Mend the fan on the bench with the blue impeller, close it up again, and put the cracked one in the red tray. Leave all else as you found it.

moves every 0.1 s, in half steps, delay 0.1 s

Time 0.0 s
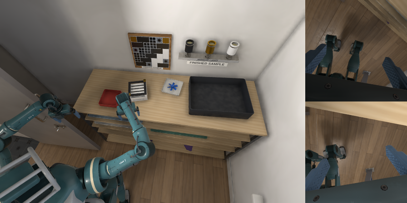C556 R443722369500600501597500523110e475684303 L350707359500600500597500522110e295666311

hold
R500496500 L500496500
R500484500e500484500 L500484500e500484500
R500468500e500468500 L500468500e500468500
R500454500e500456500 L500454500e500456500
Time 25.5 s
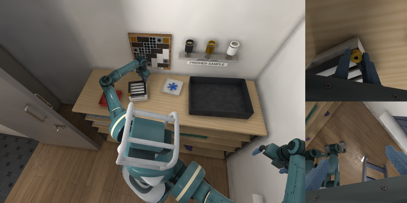C556 R619694288500600501575500433110e582656224 L465739463500600500583500443022e410683412

L500502500500390500500e502492500
L500502500500378500500
L500502500500376500500
L500502500500376500500
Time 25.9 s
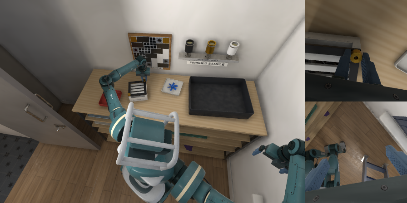C556 R619694288500600501575500433110e582656224 L465739463500600500600500506022e410682412

L500502500500376500500
L500502500500376500500
L500502500500376500500e498494498
L500502500500376500500
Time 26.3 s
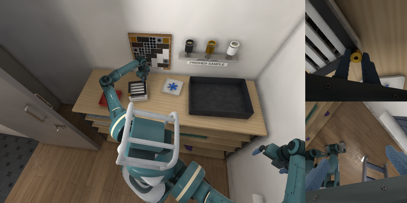C556 R619694288500600501575500433110e582656224 L465739463500600500558500581022e410682412

L500502500500376500500
L500502500500376500500
L500502500500376500500
L500502500500376500500e502494500
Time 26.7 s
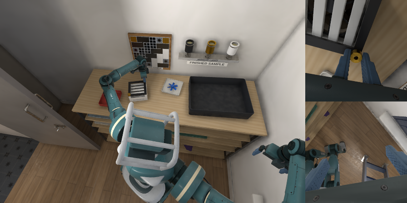C556 R619694288500600501575500433110e582656224 L465739463500600500474500597022e410682412

L500502500500376500500
L500502500500376500500
L500502500500376502500
L500502500500374500500e502494500
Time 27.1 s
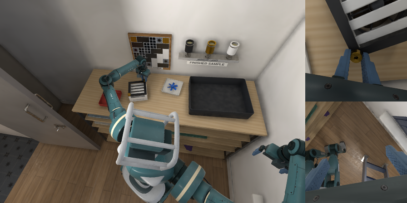C556 R619694288500600501575500433110e582656224 L465739463500600500409500541022e410681411

L500502500500374500500
L500502500500376500500
L500502500500376500500
L500502500500376500500
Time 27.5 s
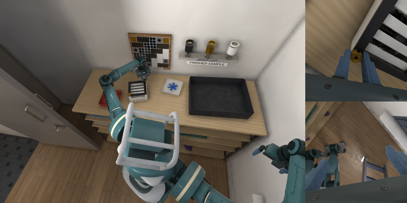C556 R619694288500600501575500433110e582656224 L465739463500600500411500455022e410680411

L500502500500376500500e502492500
L500502500500376500500
L500502500500376500500
L500502500500376500500
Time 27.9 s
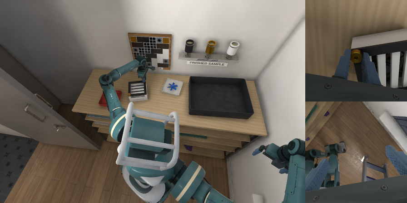C556 R619694288500600501575500433110e582656224 L465739463500600500478500402022e410679411

L500502500500402500500
L500502500500448500500
hold
hold
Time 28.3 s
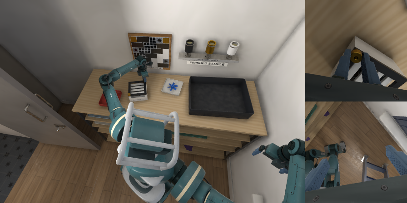C556 R619694288500600501575500433110e582656224 L465739463500600500543500410022e410680411

hold
L500502500500500500510
hold
hold
